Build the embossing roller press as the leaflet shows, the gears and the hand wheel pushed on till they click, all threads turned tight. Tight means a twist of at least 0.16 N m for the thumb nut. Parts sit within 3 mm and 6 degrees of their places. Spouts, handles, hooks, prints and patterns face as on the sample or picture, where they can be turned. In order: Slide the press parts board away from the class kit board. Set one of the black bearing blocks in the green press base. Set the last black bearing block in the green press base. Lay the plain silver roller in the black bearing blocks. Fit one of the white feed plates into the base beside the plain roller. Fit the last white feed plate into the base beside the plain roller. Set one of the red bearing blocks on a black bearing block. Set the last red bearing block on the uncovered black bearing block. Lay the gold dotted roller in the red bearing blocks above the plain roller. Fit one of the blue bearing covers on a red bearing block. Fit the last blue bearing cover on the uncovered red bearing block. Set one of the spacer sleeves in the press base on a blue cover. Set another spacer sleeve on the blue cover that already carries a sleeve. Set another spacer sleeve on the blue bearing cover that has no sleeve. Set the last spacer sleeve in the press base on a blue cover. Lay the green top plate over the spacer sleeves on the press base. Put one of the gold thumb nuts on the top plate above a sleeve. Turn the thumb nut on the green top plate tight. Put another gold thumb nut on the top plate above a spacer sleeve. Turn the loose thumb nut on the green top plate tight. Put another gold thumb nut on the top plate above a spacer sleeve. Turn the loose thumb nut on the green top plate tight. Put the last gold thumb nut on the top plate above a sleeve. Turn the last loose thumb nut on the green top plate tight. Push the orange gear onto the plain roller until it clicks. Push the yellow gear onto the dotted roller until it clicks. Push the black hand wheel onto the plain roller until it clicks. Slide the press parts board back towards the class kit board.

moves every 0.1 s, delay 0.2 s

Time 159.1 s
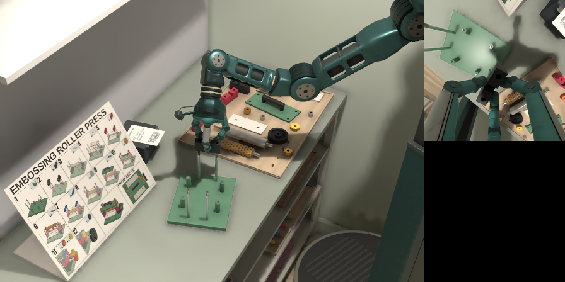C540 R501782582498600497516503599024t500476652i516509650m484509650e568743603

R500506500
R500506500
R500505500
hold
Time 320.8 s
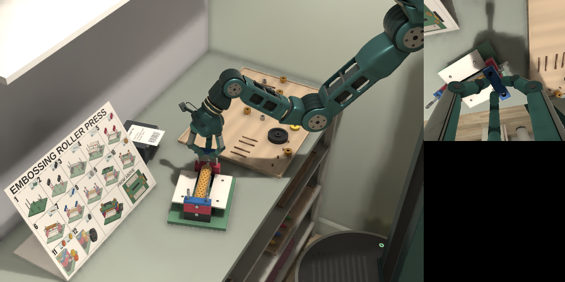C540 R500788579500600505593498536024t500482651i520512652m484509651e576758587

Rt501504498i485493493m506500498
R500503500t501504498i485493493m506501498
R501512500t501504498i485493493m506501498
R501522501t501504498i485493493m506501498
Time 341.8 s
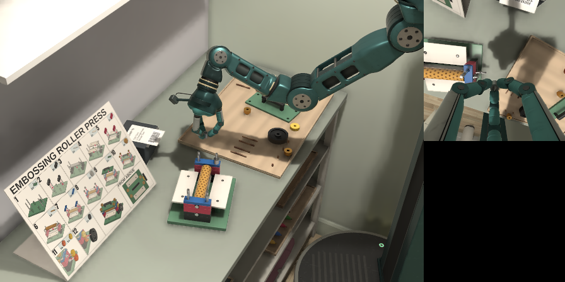C540 R497785595501600501552499585012t500486652i512507652m487508652e568751602

R494495474499493500500i493497497
R497497486499496500500
hold
R500500500
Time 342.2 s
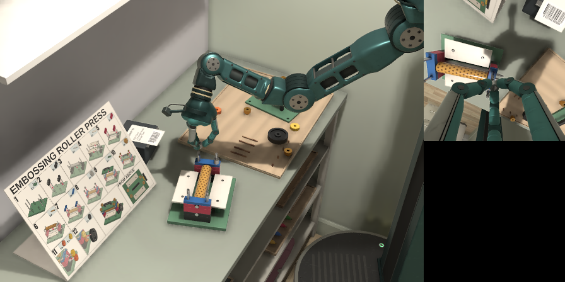C540 R494783582500600500542500591012t500486652i512507652m487508652e564746595

hold
hold
R500502500
R499504501
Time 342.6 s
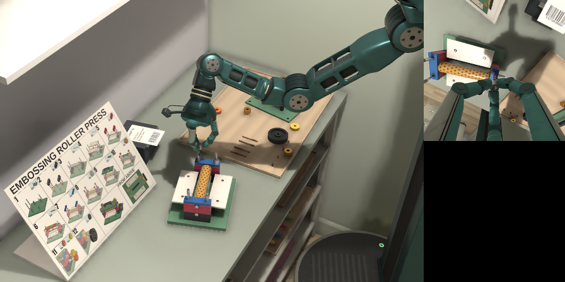C540 R494783581500600500541500591012t500486652i512507652m487507652e564746595

R499506501501500500500
R500506501
R500506500
R500506500
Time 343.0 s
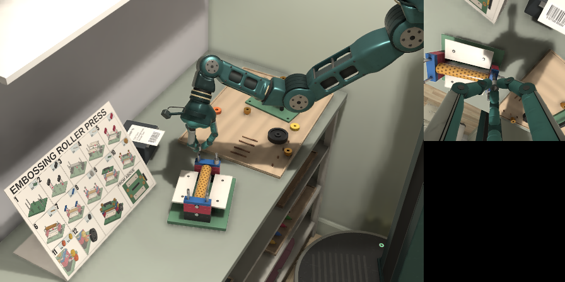C540 R493784582500600500541500591012t500486652i512507652m487507652e564746595

R500506500
R501505500
hold
hold
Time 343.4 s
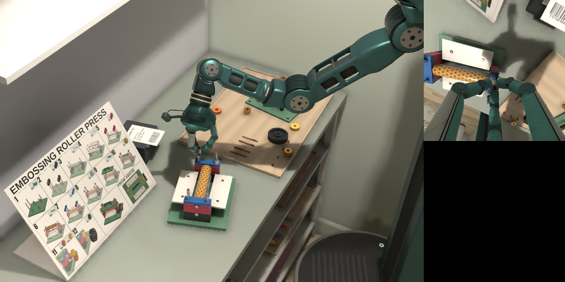C540 R493787581500600501541499591012t500486652i512507652m487508652e564747595

R500500500
hold
R500503500i493497497
R500511500i493497497
R500518500i493497497
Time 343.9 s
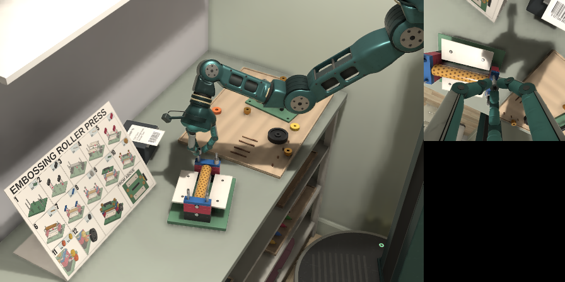C540 R493788581500600501541499591012t500486652i512507652m487507652e565747594

R500519500i493497497
R500514500t500503499i496498498m505497498
R500507500t500501500i499500500m501500500
Rt500499500i501500500m499500500
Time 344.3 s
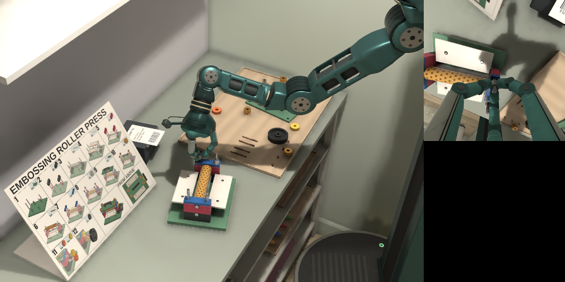C540 R493794581500600501541499591012t500486652i512507652m487508652e565748594

Rt500498500i501501500m499501500
Rt500498500i502501500m498501500
Rt500497500i502501500
Ri502501500m498501500
Rt500498500i502501500
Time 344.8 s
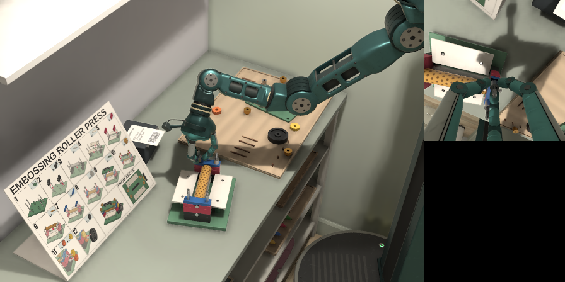C540 R493796581500600501541499591017t500484653i514508653m485509653e566749594

Ri502501500
Rt500499500
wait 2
R500486500
R500472502500500501500t500498500i502501500m498501500
R496467508502498503500
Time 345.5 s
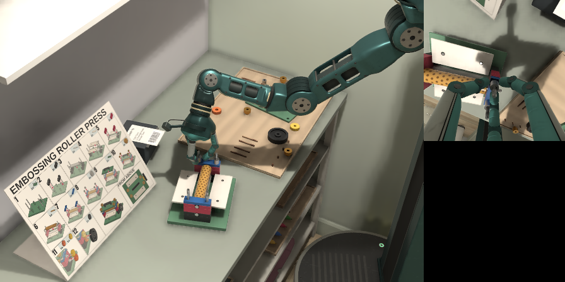C540 R493796581500600501541499591022t500481653i517510653m483510653e566749594

R491473518505496506500
R484482533510492510500
R479492546514488514500
R476497553517486515500
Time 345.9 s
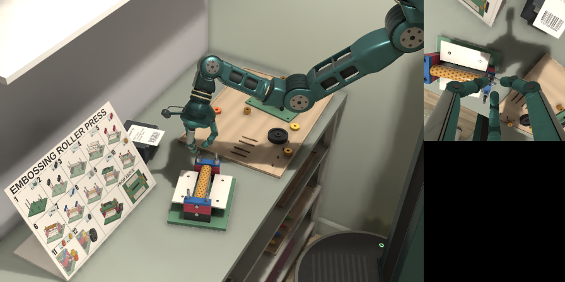C540 R491784585495600504539499592025t500479653i518510653m482511653e564746595

R477497556519485515500
R479495556520484514500
R482494556521483513500
R484493556523482512500
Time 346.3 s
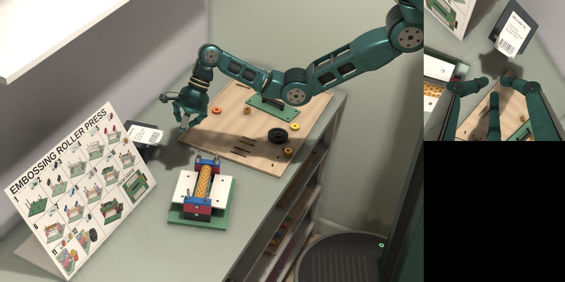C540 R482782603475595520525486596026t500479653i518511653m482511653e563745601

R485492556524481511500
R488492555525479509500
R491491553526478507500
R495492549526478505500
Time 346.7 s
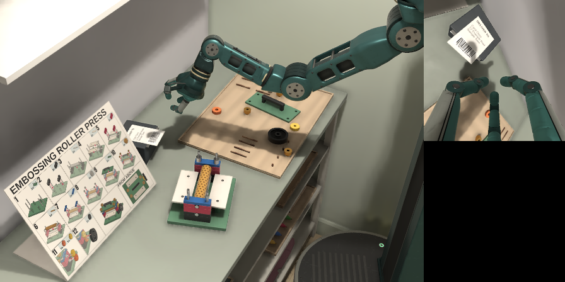C540 R473778630448576539503456590026t500479653i518511653m482511653e565745608

R498493545526478503500
R501495541526477501500
R503496539525477498500
R507499536525477496500
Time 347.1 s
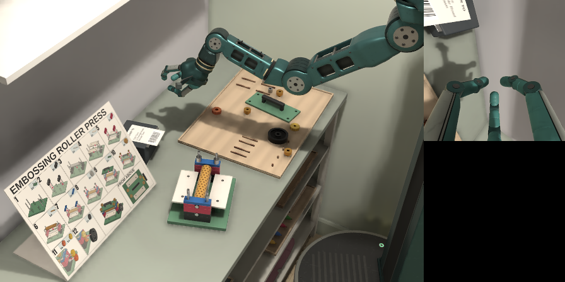C540 R469775649431558544486430570026t500479653i518511653m482511653e567745615

R510501533524476494500
R514506530523476492500
R516507529523476491500
R520511527522476489500
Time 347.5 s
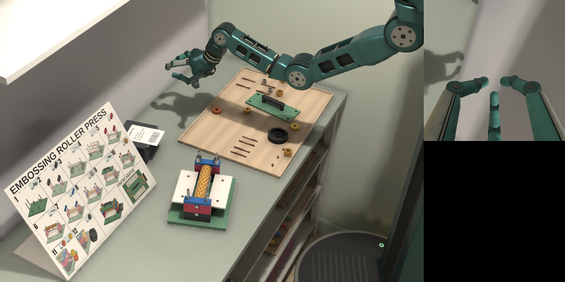C540 R471774667417544535463411527026t500479653i518511653m482511653e570745622

R523513526521476487500
R526515525520476486500
R530518524519477484500
R534520523518477482500
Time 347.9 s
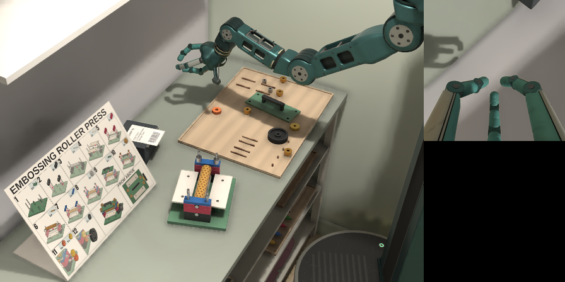C540 R479778678414548520449416483026t500479653i518511653m482511653e574745628

R538521523516477481500
R541521523515477480500
R544521523514477479500
R547521523513477478500
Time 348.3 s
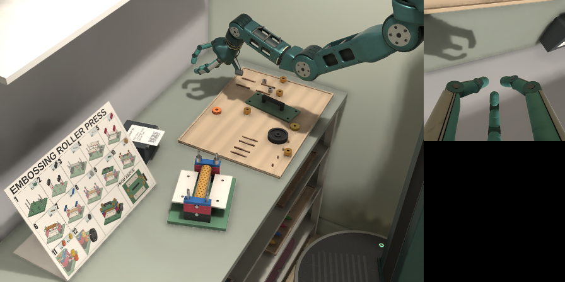C540 R491785687422562508444435449026t500479653i518511653m482511653e578746633

R550520523511478477500
R552518522510479477500
R553516521508480477500
R553514520507481477500
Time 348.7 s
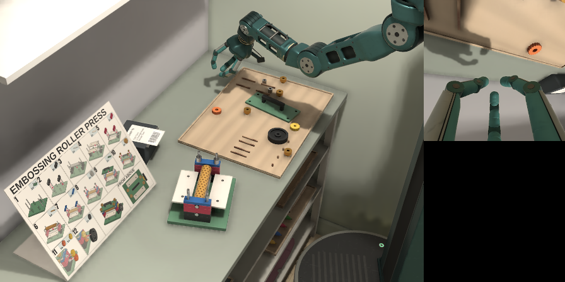C540 R510795697443582499451465420026t500479653i518511653m482511653e582746638

R552511520506482477500
R547508518505484480500
R541506515503487482500
R533504511502490486500
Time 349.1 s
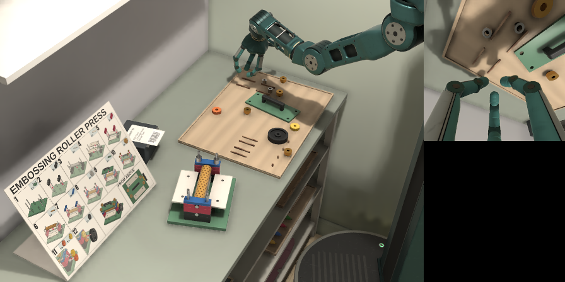C540 R536802708477597498471491405026t500479653i518511653m482511653e587746642

R525502509502492489500
R514501505501495494500
hold
R500500500
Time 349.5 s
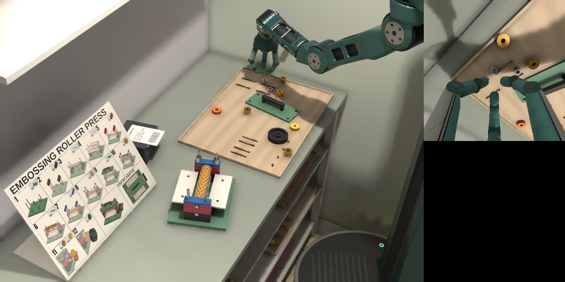C540 R551804713498600500486499401026t500479653i518511653m482511653e589747644

hold
R500502500
R500514499
R500526499
R500530499
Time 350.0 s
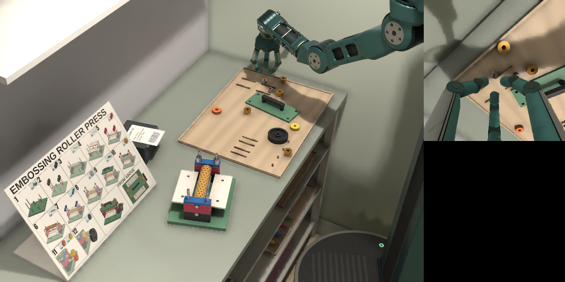C540 R552804714500600500487500401026t500479653i518511653m482511653e590746644

R499525501
R499515501
R500505500
hold
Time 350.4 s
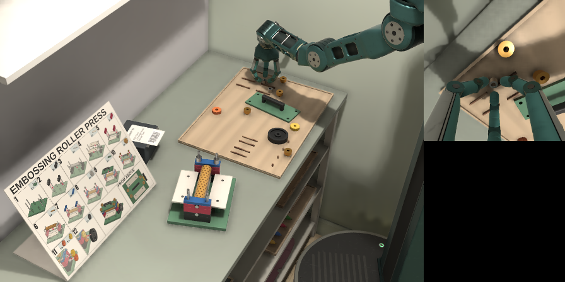C540 R552815714500600499487499401026t500479653i518511653m482511653e589745645

Rt500503500i497498500m503498500
Rt500505500i495497500m505497500
Rt500505500
Rt500505500i495497500m501499500
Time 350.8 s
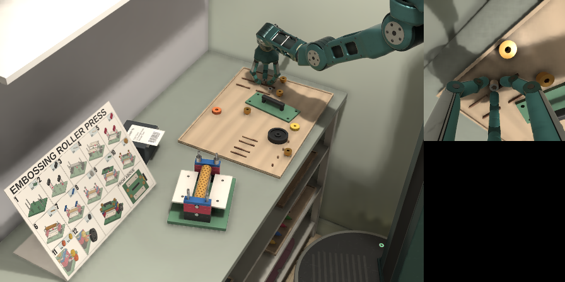C540 R552816714500600500487500401025t500479653i518510653m482510653e589745645

Rt500505500i495497500m500500499
Rt500502499i497498499m504497498
Rt500504497i494497496m509495496
Rt500505497i492496495m511494496
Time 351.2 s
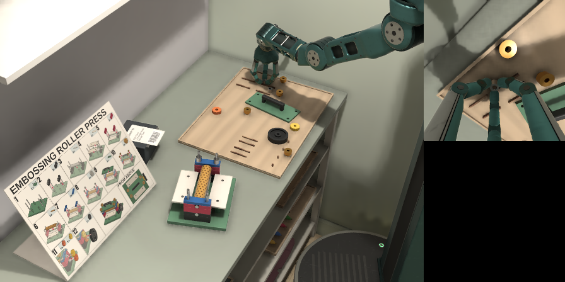C540 R552816714500600500487500401015t500485653i513508653m484509653e589745645

Rt500506497
Rt500506497i492496495m510494495
R501500500t500507497i491495495m511493494
R501498500
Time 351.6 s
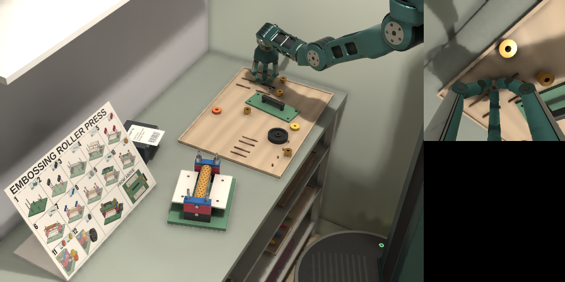C540 R552816714500600500487500401012t500486652i512507652m486508653e589745645

R501494500500500499500
R501490500m512493494
R501486501
R500485500t500505497i494497497m507495496
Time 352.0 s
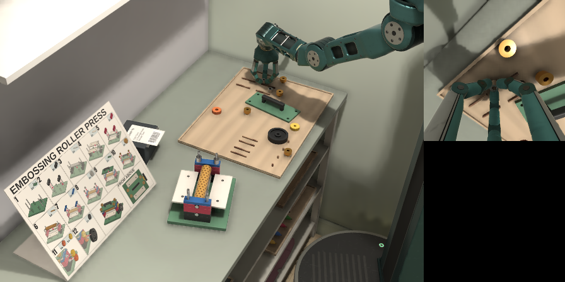C540 R552816714500600499487499401012t500486652i511507652m486508653e589745645

R499485500
R499491499
Rt500505498
hold
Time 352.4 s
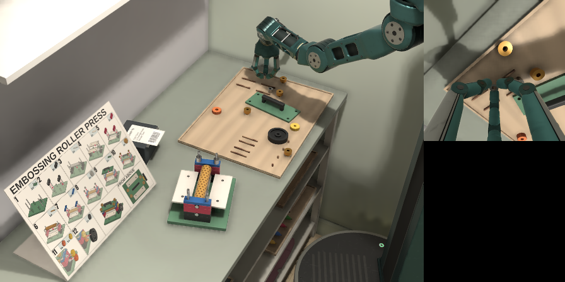C540 R552810714500600500487500401012t500486652i512507652m487508652e589746644

hold
R497487499
R491475496500498500500
R475474486500494500500
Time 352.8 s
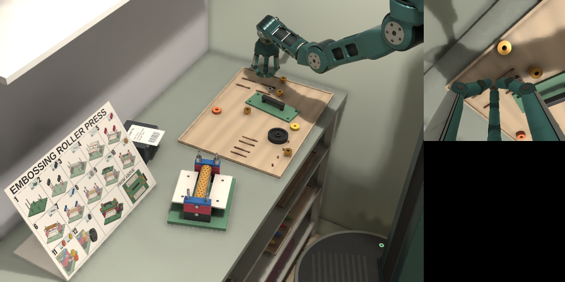C540 R552809714500600500487500401012t500485652i512507652m487508652e589746644

R461481475500489500500
R452486467500487500500
R450489464500486500500
R451491461500486500500i495496497m507495496
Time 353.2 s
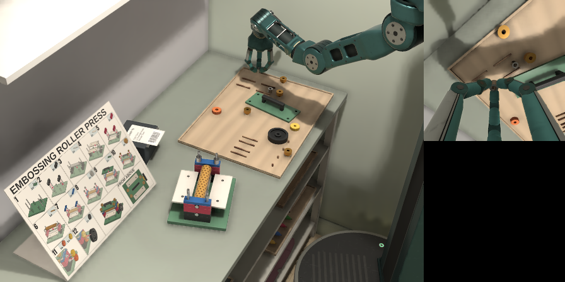C540 R543800708500600500496500400012t500485652i512507652m487508652e586746641

R454492459499486500500i495495497m507495496
R456493456499486500500i495495497m506495496
R458493455500486500500i495495497m506495497
R460493453500486501500i495495497m506495497
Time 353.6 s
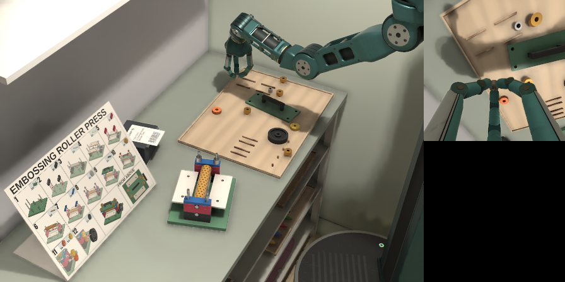C540 R523796691501600500516500401012t500485652i512507652m487508652e577745633

R461493451499486501500i495495497m506494497
R464494449499487500500i495495497m507494496
R466494447500487500500i495495497m507494496
R469495446500486500500i495495497m507494496
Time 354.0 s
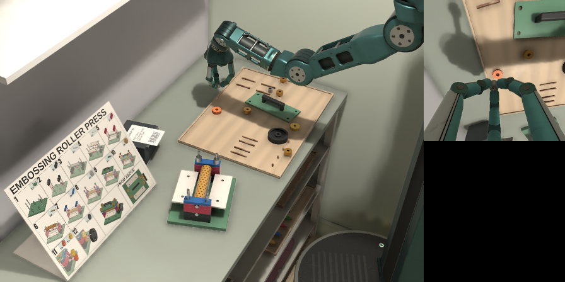C540 R506793671500600500536500407012t500486652i512507652m487508652e570744624

R471495445500486500500i495495497m506494496
R474494444499486500500i495495497m506494496
R476495442499486500500t500506497i495495497m506494496
R479495441500486501500i495495497m506494496
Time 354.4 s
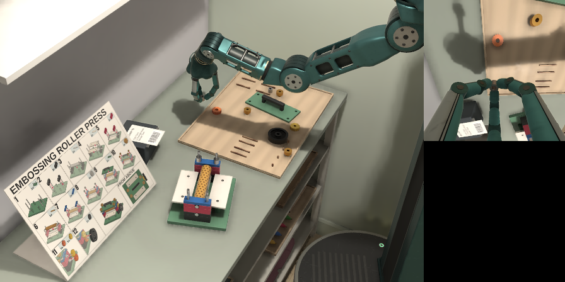C540 R493791649501600500553500415012t500486652i512507652m487508652e564743613

R481495441500486501500i495495497m506494497
R484495440499486500500i495495497m506494497
R486495439499486500500i495495497m506494497
R490496439500486500500i495495497m507494496
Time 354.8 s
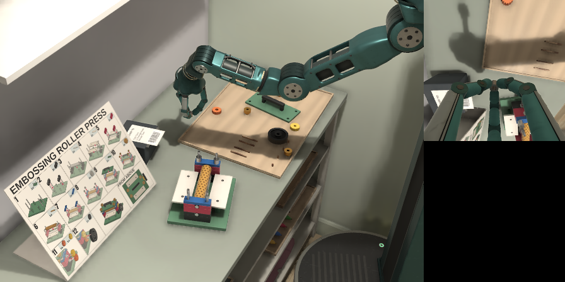C540 R485789624500600500569500428012t500486652i512507652m487508652e561742602

R492495438500486500500i495495497m507494496
R495495438500487500500i495495497m506494496
R497495438499487500500i496495497m506494496
R500496438499486500500i496495497m506494497
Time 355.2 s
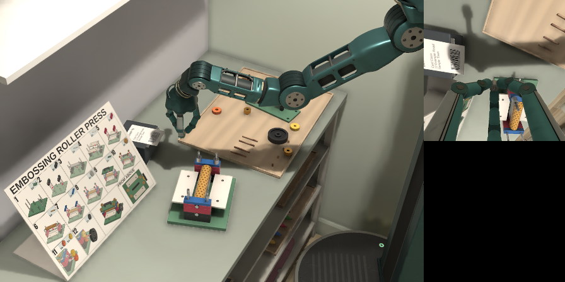C540 R481787598501600501583500444012t500486652i512507652m487508652e560741590

R503496438500486500500i495494497m506494497
R506496438500486501500i495494497m506494497
R508496440499487501500i495494497m506494496
R510496446499488500500i495494497m506494496
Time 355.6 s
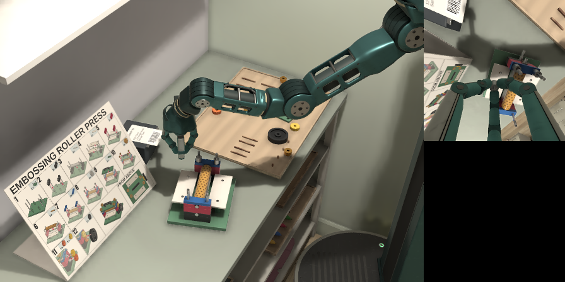C540 R481785572501600501592500461012t500486652i512507652m487508652e560740578

R510497454500490500500i495494497m506494496
R509498464500492500500i495494497m506494497
R507498473499494500500i495494497m506494497
R504498485499496500500i495494497m506494497
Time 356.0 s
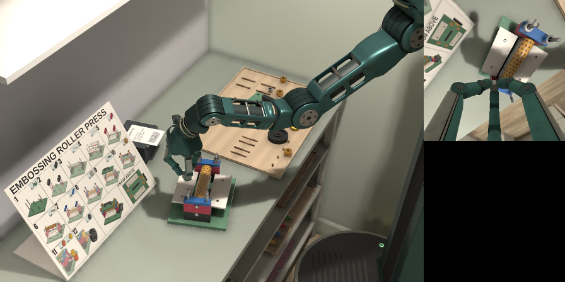C540 R485783549500600501598500478012t500486652i512507652m487508652e563740567

R501499495i496494497m506494496
Ri496494497m506494496
Ri496494497m506494496
Ri496494497m506494497
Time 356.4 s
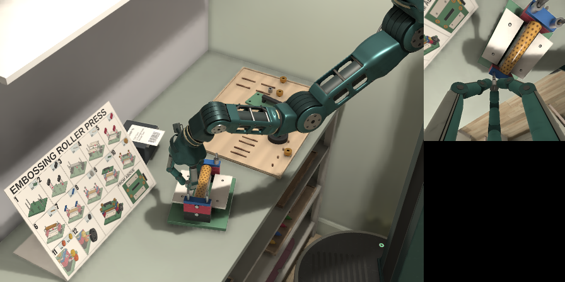C540 R487783541500600500599500484012t500486652i512507652m487508653e564740564

Ri496494497m506494497
R500501500i496494497m506494497
R500503500i496494497m506494496
R500505500499500499500i496494497m506494496
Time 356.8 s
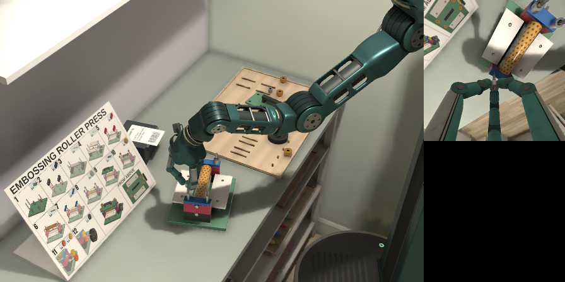C540 R487783542500600500599500484012t500486652i512507652m487508652e564739564

R500506501i496494497m506494496
R499506501i496494497m506494497
R500506500i496494497m506494497
R500506500i496494497m506494497
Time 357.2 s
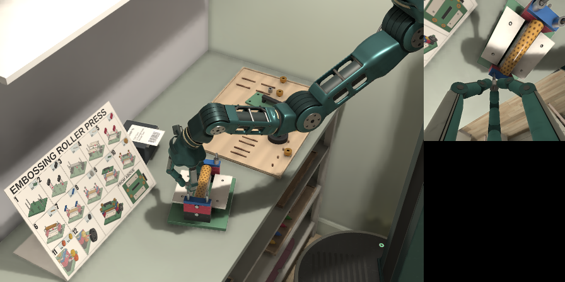C540 R487785542501600499599499484012t500486652i512507652m487508652e564739564

R500506500i496494497m506494496
R500504500i496494497m506494496
R500502500i496494497m506494496
Ri496494497m506494497
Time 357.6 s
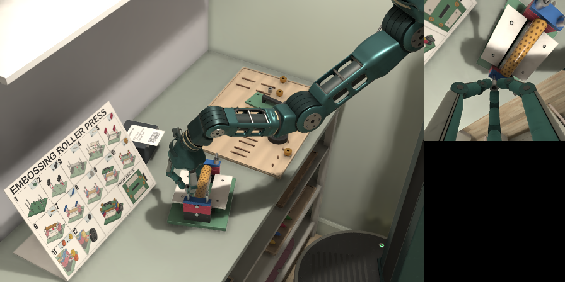C540 R487787542501600499599499484012t500486652i512507652m487508652e564740565

Ri496494497m506494497
Ri496494497m506494497
R500505500i496494497m506494496
R500514500i496494497m506494496
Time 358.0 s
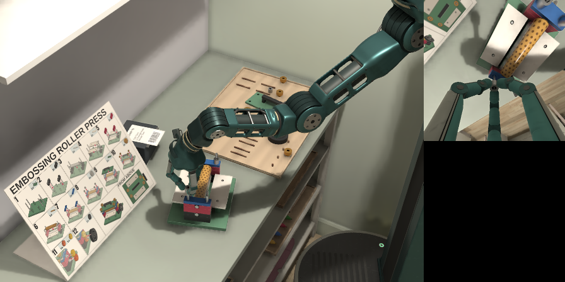C540 R487788542501600499599499484012t500486652i512507652m487508652e564740565

R501519500i496494497m506494496
R500518500i496494497m505494497
R500512500t500503499i498497499m503497499
R500505500t500499500i501500500m500500501
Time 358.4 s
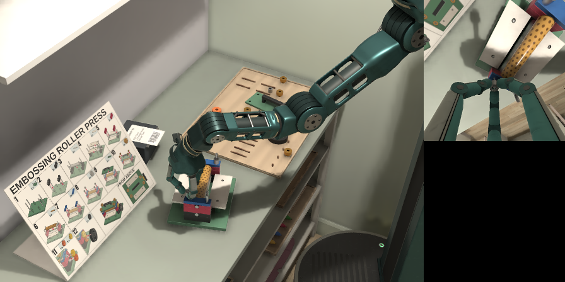C540 R487793542501600499599499484012t500486652i512507652m487508652e565741565

R500501500m499500500
Rt500498500i501501500m499501500
Rt500498500i502501500m498501499
hold
